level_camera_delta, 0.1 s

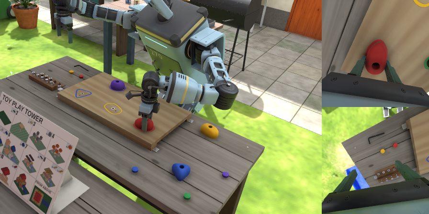R -456 683 1674, 0 100 0, 68 0 -73, 110. L 18 829 1138, 0 100 0, 30 0 95, 52. Base. Camera 1684, 5 54 84, 100 -9 0

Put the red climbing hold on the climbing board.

R500500500 L500500500500500500521
